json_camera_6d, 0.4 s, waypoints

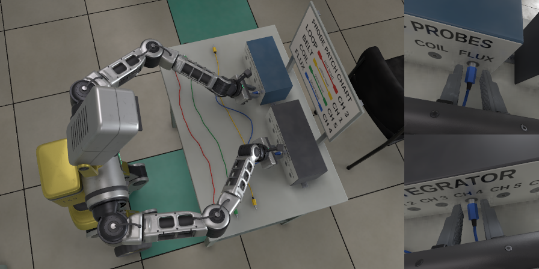R 297 72 1458, 64 4 77, 33 89 -32, 27. L 217 -176 1550, 69 4 72, 29 90 -32, 27. Base. Camera 1444, 5 -35 -94
{"right": {"position": [0.297, 0.072, 1.458], "rotation": [0.696, -0.455, -0.555, 0.328, 0.889, -0.318], "gripper": 0.027}, "left": {"position": [0.217, -0.176, 1.550], "rotation": [0.661, -0.432, -0.613, 0.288, 0.901, -0.323], "gripper": 0.027}, "base": [0.000, 0.000, 0.000]}

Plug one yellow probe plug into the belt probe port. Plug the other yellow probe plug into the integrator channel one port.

{"right": {"position": [0.268, 0.074, 1.422], "rotation": [0.716, -0.389, -0.580, 0.228, 0.915, -0.333], "gripper": 0.027}, "left": {"position": [0.188, -0.193, 1.521], "rotation": [0.642, -0.482, -0.596, 0.371, 0.876, -0.310], "gripper": 0.027}, "base": [0.000, 0.000, 0.000]}
